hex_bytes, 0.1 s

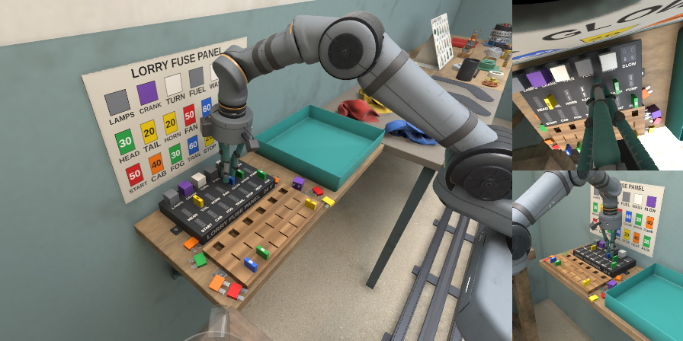R -62 485 608, -8 99 6, 18 -4 98, 11. Base. Camera 542, 2 61 79, 100 -3 0

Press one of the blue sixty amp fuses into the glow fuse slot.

8018017F3800800800F22800800800
